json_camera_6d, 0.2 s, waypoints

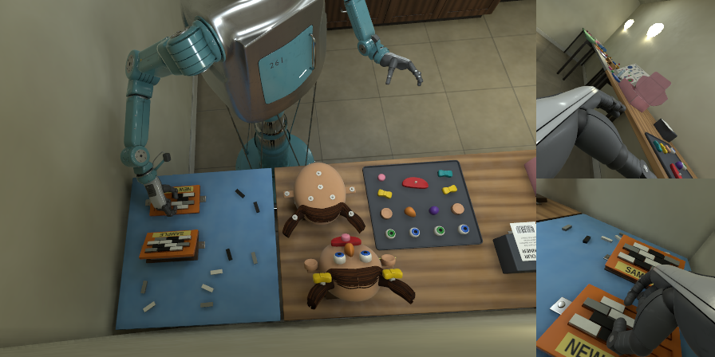R -319 90 1165, 43 33 84, 2 92 -38, 14, tips 17 25 107, 18 63 108, 6 45 65. L 506 -363 1239, 0 93 -38, -100 1 4, 96, tips 15 12 123, 21 -106 124, 4 -106 125. Base. Camera 1114, -6 -38 -92
{"right": {"position": [-0.319, 0.090, 1.165], "rotation": [0.902, -0.183, -0.390, 0.023, 0.925, -0.380], "gripper": 0.014, "thumb": [0.017, 0.025, 0.107], "index": [0.018, 0.063, 0.108], "middle": [0.006, 0.045, 0.065]}, "left": {"position": [0.506, -0.363, 1.239], "rotation": [-0.040, -0.377, -0.925, -0.999, 0.012, 0.038], "gripper": 0.096, "thumb": [0.015, 0.012, 0.123], "index": [0.021, -0.106, 0.124], "middle": [0.004, -0.106, 0.125]}, "base": [0.000, 0.000, 0.000]}

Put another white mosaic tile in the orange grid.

{"right": {"position": [-0.288, 0.097, 1.142], "rotation": [0.944, -0.162, -0.287, 0.041, 0.921, -0.388], "gripper": 0.009, "thumb": [0.018, 0.029, 0.106], "index": [0.017, 0.064, 0.108], "middle": [0.006, 0.044, 0.071]}, "left": {"position": [0.506, -0.362, 1.239], "rotation": [-0.040, -0.377, -0.925, -0.999, 0.011, 0.038], "gripper": 0.096, "thumb": [0.015, 0.012, 0.123], "index": [0.021, -0.106, 0.124], "middle": [0.004, -0.106, 0.125]}, "base": [0.000, 0.000, 0.000]}
